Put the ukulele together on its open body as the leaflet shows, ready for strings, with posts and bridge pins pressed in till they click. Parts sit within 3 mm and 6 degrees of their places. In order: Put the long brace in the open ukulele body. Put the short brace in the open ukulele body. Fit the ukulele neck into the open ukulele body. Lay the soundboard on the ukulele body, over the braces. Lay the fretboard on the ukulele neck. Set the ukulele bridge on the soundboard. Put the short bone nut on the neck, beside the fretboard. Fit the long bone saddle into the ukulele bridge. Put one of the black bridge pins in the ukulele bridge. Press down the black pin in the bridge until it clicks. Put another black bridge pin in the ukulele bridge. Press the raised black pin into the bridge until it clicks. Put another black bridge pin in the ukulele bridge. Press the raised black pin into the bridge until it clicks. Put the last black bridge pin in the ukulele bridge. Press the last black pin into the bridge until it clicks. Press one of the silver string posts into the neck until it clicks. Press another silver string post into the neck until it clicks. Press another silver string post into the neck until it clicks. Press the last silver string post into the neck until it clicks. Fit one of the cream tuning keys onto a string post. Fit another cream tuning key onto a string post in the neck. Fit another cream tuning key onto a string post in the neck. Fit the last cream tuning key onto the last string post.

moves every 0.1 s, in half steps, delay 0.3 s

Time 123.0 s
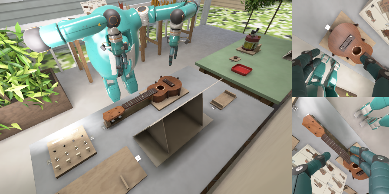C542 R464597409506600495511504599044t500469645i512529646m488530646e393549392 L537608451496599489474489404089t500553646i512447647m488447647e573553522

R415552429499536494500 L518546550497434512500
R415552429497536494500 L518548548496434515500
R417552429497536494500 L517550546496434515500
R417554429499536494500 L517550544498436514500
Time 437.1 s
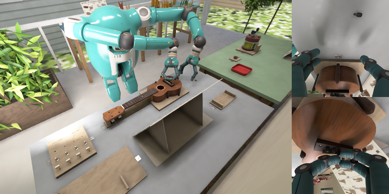C542 R535637438489579440594488467000t500492629i512508629m488504629e471577452 L568646463475595482557499418090t500554645i512447647m488447647e575566544

R500504498
hold
hold
R500504500504500498500
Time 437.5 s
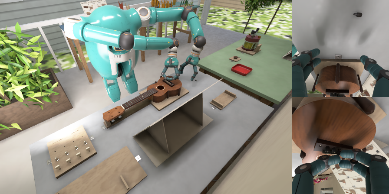C542 R535637438489579440594488467000t500492629i512508629m488504629e471577452 L568646463475595482557499418090t500554645i512447647m488447647e574566544

R498502498506500495500
R498502498507500495500e493492473
R498502498507500495500
R498502498507500493500
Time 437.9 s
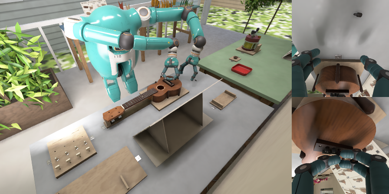C542 R535637438490580441594487467000t500492629i512508629m488504629e471577451 L568646463475595482557499418090t500554645i512447647m488447647e575566544

R498502498507500493500
R500502498507500495500
R500500498507500495500
hold
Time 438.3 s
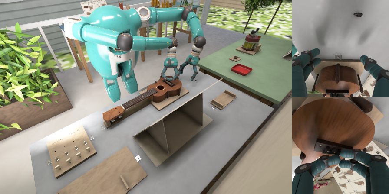C542 R535637438494583445593485467000t500492629i512508629m488504629e469576445 L568646463475595482557499418090t500554645i512447647m488447647e575566544

hold
hold
hold
hold
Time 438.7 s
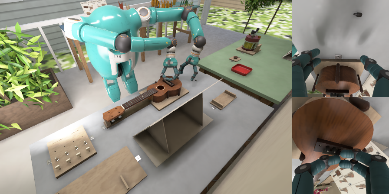C542 R535637438497586449592483466000t500492629i512508630m488504629e468576441 L568646463475595482557499418090t500554645i512447647m488447647e575566544

hold
hold
R500498500
hold
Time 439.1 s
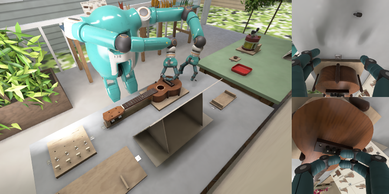C542 R535637438497586449592483466000t500492629i512508630m488504629e468576441 L568646463475595482557499418090t500554645i512447647m488447647e575566544

hold
hold
hold
R502500500500500496500t500501500m500501500
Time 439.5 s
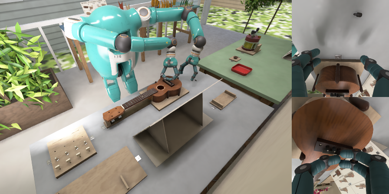C542 R535637438497586449592483466000t500492629i512507629m488504629e468575441 L568646463475595482557499418090t500554645i512447647m488447647e575566544

R502500500501500494500
R500502500501500492500i500500501
R500502498501500492500
R500502500501500492500
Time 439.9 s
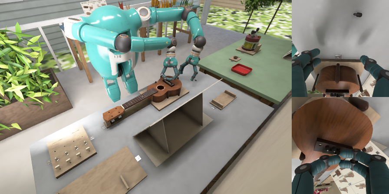C542 R535637438498586449592482466000t500492629i512507629m488504629e468575441 L568646463475595482557499418090t500554645i512447647m488447647e575566544

R502502502501500494500
hold
R500502498500500498500
hold
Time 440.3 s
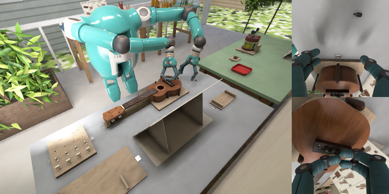C542 R535637438503586450591477466000t500492629i512508630m488505629e466576437 L568646463475595482557499418090t500554645i512447647m488447647e575566544

hold
hold
R500502502t500501499i500498499m500499500
R500502504t500502499
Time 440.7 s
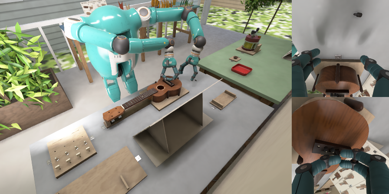C542 R536637438505586450591475466000t500493629i512508630m488505629e465576436 L568646463475595482557499418090t500554645i512447647m488447647e575566544

R498502504
R498500504
R500498504t500499500i500499499m500501500
R502496504t500497501i500501500m500504501
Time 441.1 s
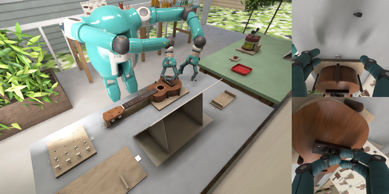C542 R536637438505586450591475466000t500493628i512508630m488504629e466576437 L568646463475595482557499418090t500554645i512447647m488447647e575566544

R502490500t500492501i500506500m500510501
R502486500t500492501i500507501
R500486500
R500490500
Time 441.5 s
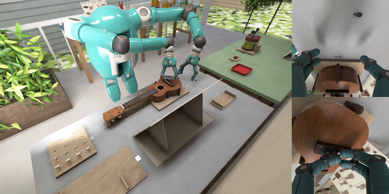C542 R536637439505586450591475466000t500492629i512508630m488505630e466576437 L568646463475595482557499418090t500554645i512447647m488447647e575566544

R500494498
hold
hold
hold
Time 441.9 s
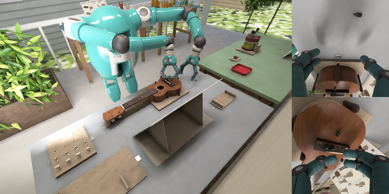C542 R536634439505586450591475466012t500485629i512514631m488514631e466574437 L568646463475595482557499418090t500554645i512447647m488447647e575566544

R502494504506500501500
R505490507514500500500
R508494513526502501500
R512502519536504502500
R515510522541504503500
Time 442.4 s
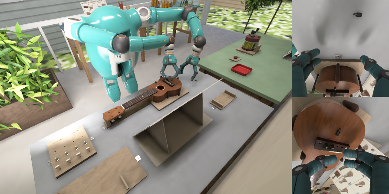C542 R536633439505587451591476465013t500484630i512514631m488514631e466574436 L568646463475595482557499418090t500554645i512447647m488447647e575566544

R515514524543502503500
R512516521538502502500
R510518515530502503500
R507518509520502502500
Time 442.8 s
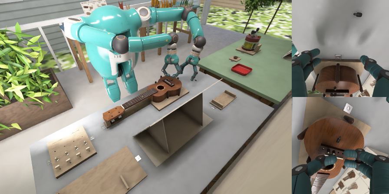C542 R538633443502597474590487459013t500484630i512514631m488514631e466575436 L568646463475595482557499418090t500554645i512447647m488447647e575566544

R503514506510502501500
R500508502504500500500
hold
hold
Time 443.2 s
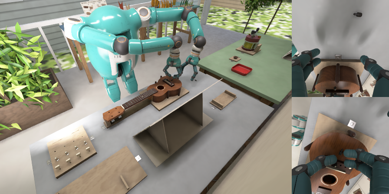C542 R540637448500600498590499456013t500484630i512514631m488514631e466578439 L568646463475595482557499418090t500554645i512447647m488447647e575566544

R502508498
R502518498500502500500
R500518500
R500514500
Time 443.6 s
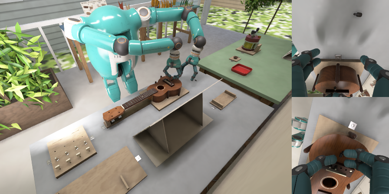C542 R540638448500600499590499456013t500484630i512514631m488514631e466579439 L568646463475595482557499418090t500554645i512447647m488447647e575566544

R500512500
R500510500
R500506500
hold
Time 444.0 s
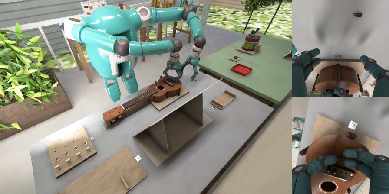C542 R541642448500600499589499455013t500484630i512514631m488514631e466580440 L568646463475595482557499418090t500554645i512447647m488447647e575566544

hold
Rt500506500i500495500m500495500
hold
Ri500495500m500495500
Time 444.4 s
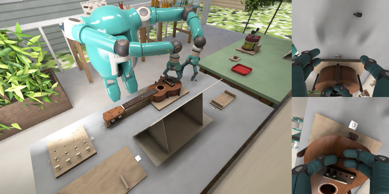C542 R541643448500600499589499455013t500484630i512514631m488514631e466581440 L568646463475595482557499418090t500554645i512447647m488447647e575566544

Rt500504500i500495500m500495500
Rt500503500i500495500m500495500
Rt500499500i500499500m500499500
Rt500501498i500499499m500498498
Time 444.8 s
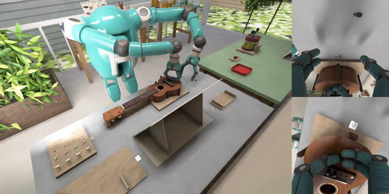C542 R541643448500600499589499455002t500490630i512510631m488510631e466581440 L568646463475595482557499418090t500554645i512447647m488447647e575566544

Rt500502497i500499498
hold
Rt500504498i500498500m500497499
Ri500499500
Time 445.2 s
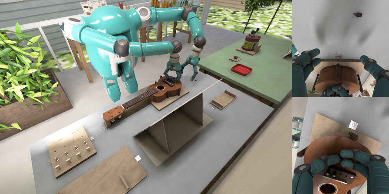C542 R541643448500600499589499455001t500490630i512507631m488508631e466581440 L568646463475595482557499418090t500554645i512447647m488447647e575566544

Rt500503499i500499500
hold
R502500500500498500500
R502498500500496500500t500502499
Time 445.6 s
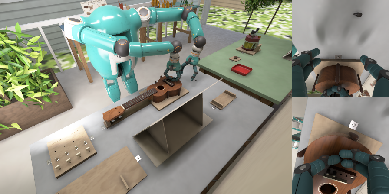C542 R541643448500600499589499455000t500491629i512506630m488509631e466581440 L568646463475595482557499418090t500554645i512447647m488447647e575566544

R502496504500488500500
R505498506500478500500
R509500507500472500500
R509500509500468500500
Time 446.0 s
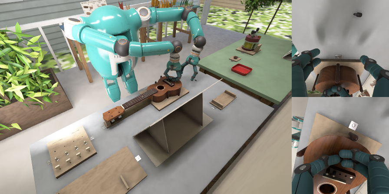C542 R541643448500600499590499457000t500491630i512506630m488509631e466581441 L568646463475595482557499418090t500554645i512447647m488447647e575566544

R509498509500470500500
R507500505500476500500
R504502504500484500500
R502504502500492500500
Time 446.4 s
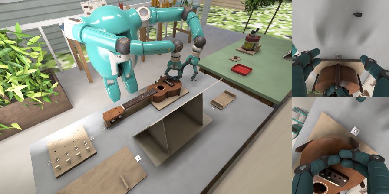C542 R543643449500600499598500478000t500491630i512506630m488509631e468580444 L568646463475595482557499418090t500554645i512447647m488447647e575566544

hold
hold
Rt500501499m500499499
Rt500501500m500499500
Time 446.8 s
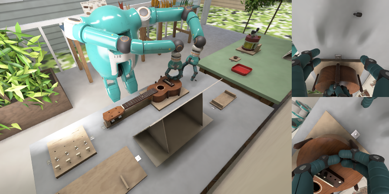C542 R543643450500600499599499488000t500491630i512505629m488509631e469579446 L568646463475595482557499418090t500554645i512447647m488447647e575566544

Rt500498500i500502500m500502500
Rt500497500i500504500m500503500
Rt500495500i500505501m500505500
Ri500509502m500505500
Rt500497500i500510503m500503500
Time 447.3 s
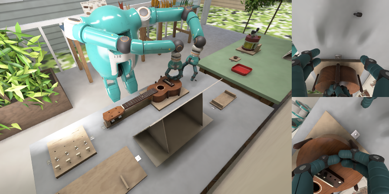C542 R543643450501600500599499488000t500490630i512505629m488509631e469579446 L568646463475595482557499418090t500554645i512447647m488447647e575566544

Ri500511503
Ri500511503
Ri500509503
Ri500507503
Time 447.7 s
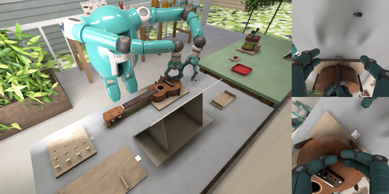C542 R543643450501600500599499488010t500485630i512510629m488514631e469579446 L568646463475595482557499418090t500554645i512447647m488447647e575566544

Rm500500499
Ri500505504
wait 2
R500490500
R500480500
R500482498498514500500i500500501e502484496
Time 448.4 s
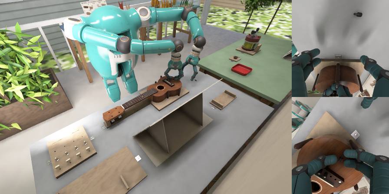C542 R543643450501600500599499488013t500485630i512515630m488514630e469579445 L568646463475595482557499418090t500554645i512447647m488447647e575566544

R498492498500530500500i500496498e500490496
R496496498500544500500i500495498e500498496
R496498496500554500500
R497496494500558500500i500498499
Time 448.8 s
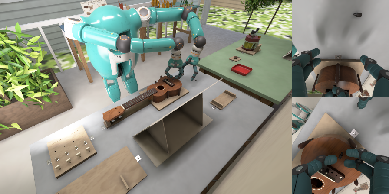C542 R544639450501600499598499481015t500485630i512518633m488514630e469578444 L568646463475595482557499418090t500554645i512447647m488447647e575566544

R497498494500560500500
R498498496500560500500
R498498496500558500500
R498498496500550500500
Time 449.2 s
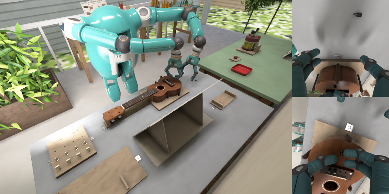C542 R543639449501600499582499443012t500485630i512514631m488514630e468578443 L568646463475595482557499418090t500554645i512447647m488447647e574566544

R498498496500540500500
R498498498500528500500
R498500500500518500500
R500500500500508500500
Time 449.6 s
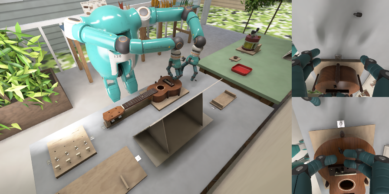C542 R542638448500600499553499415012t500485630i512514631m488514630e467578442 L568646463475595482557499418090t500554645i512447647m488447647e574566544

hold
R500500500500500500500
hold
hold
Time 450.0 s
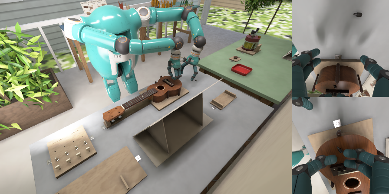C542 R542638448500600499543499410012t500485630i512514631m488514630e467579442 L568646463475595482557499418090t500554645i512447647m488447647e574566544

R500504498502498502500
R498510498502494504500
R498510498502494504500
R500508498502496504500
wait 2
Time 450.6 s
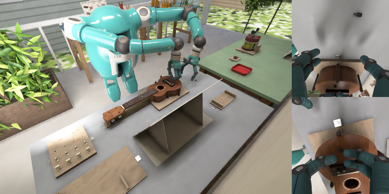C542 R542639448499600500545501410012t500485630i512514631m488514630e468579443 L568646463475595482557499418090t500554645i512447647m488447647e574566544

R500506500
R500512498
R500516500
R500514500
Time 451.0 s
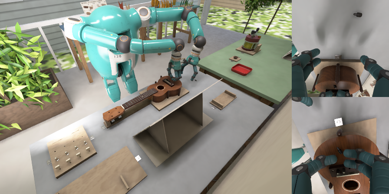C542 R542640448497600501546502411012t500485630i512514631m488514630e468578445 L568646463475595482557499418090t500554645i512447647m488447647e574566544

R500508500
hold
hold
Rt500504500i500496500m500496501
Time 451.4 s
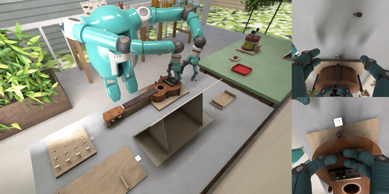C542 R542643447497600501546502411012t500485630i512514631m488514630e469580446 L568646463475595482557499418090t500554645i512447647m488447647e574566544

Rt500505500i500495500
Ri500495500m500495500
Rt500504500i500495500m500494500
Rt500504500i500495500m500494500
Rt500504500i500495500
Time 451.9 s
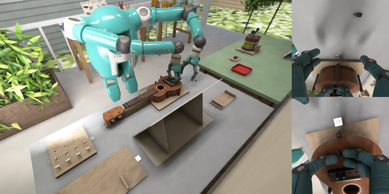C542 R542643447497600501546502411007t500488630i512511631m488512631e469580446 L568646463475595482557499418090t500554645i512447647m488447647e574566544

Rt500500499i500499499m500500499
Rt500502497i500497497m500500498
hold
Rt500504498i500496498m500498499
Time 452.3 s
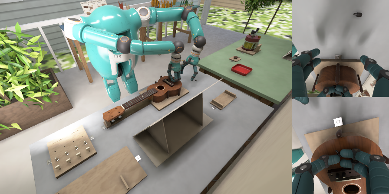C542 R542643447497600501546502411000t500491631i512508632m488505631e469580446 L568646463475595482557499418090t500554645i512447647m488447647e574566544

hold
hold
R500490500i500495498
R496478496500498500500
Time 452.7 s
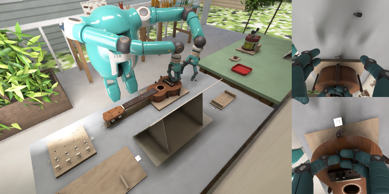C542 R542643447497600501546502411000t500491629i512508631m488505629e469580446 L568646463475595482557499418090t500554645i512447647m488447647e574566544

R484466488500492496500e479492444
R471462477499484494500e464496416
R454466465497476490500e446506401
R443474456496470486500
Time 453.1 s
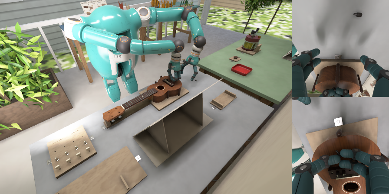C542 R541641447497600501547502412000t500491630i512508631m488504629e468579444 L568646463475595482557499418090t500554645i512447647m488447647e574566544

R432476447494464485500
R416484439492456483500
R405488430488452481500
R401492427486452482500
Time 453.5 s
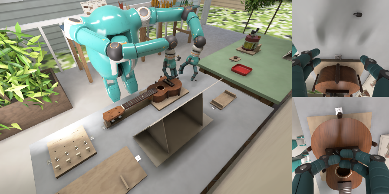C542 R532633440506600498561495421000t500491630i512508631m488504629e456580423 L568646463475595482557499418090t500554645i512447647m488447647e575566544

R401496427486454483500e367500431
R401500425484456486500
R401502425484458486500
R403504427482462486500
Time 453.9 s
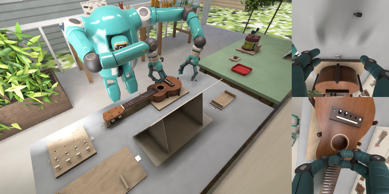C542 R513630425521597493582478447000t500491630i512508631m488504629e431583403 L568646463475595482557499418090t500554645i512447647m488447647e574566544

R403504425481462488500
R403506425481462488500
R403510425481464488500
R401512425479464488500e362468526
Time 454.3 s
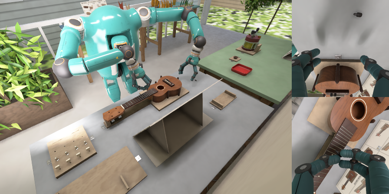C542 R491630408535593490591463479000t500491630i512508631m488504629e399583393 L568646463475595482557499418090t500554645i512447647m488447647e574566544

R401512425476464487500e371460537
R403514425474466487500e384458546
R405516426472466487500
R407518430473466489500
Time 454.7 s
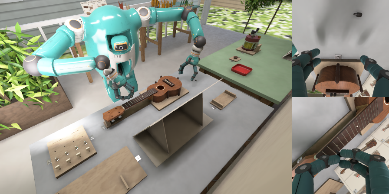C542 R470632392547587487588455511000t500491630i512508631m488504629e368578396 L568646463475595482557499418090t500554645i512447647m488447647e574566544

R414520433471468489500
R425518440471472489500
R434518449473474491500
R438520451473476493500e471518526
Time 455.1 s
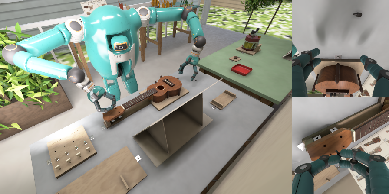C542 R449635375558580484577452542000t500491630i512508631m488504629e346569406 L568646463475595482557499418090t500554645i512447647m488447647e574566544

R436524451473476493500e469548530
R434530451471476491500e468574536
R436532451471478491500e476582537
R443540458471480493500e489582529
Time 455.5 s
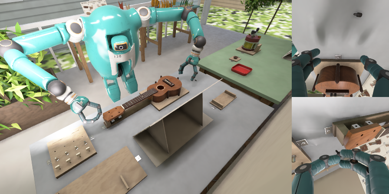C542 R434639363567571480563459566000t500491630i512508631m488504629e337568413 L568646463475595482557499418090t500554645i512447647m488447647e574566544

R458538467475484495500e499568522
R474540483488490497500e505550511
R489520491494496499500
R496510498
